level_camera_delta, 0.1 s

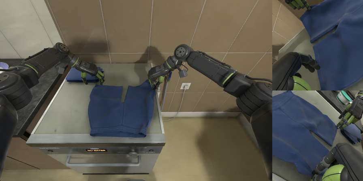R 98 456 463, 0 100 4, -100 0 3, 0, tips 14 39 125, 17 52 126, 6 45 63, -10 43 56, -22 42 51. L -244 475 522, 0 100 7, -100 0 -8, 74, tips 15 -3 125, 24 -89 125, 6 -93 125, -10 -40 66, -21 -39 59. Base. Head 0 46. Camera 529, 0 72 69, 100 0 0

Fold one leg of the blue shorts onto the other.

R500500500t507541477i509461475m500500500r500500500l501499500 L499501500500500500478t500487500i500512500m500512500r500500500l501500499 B500500500
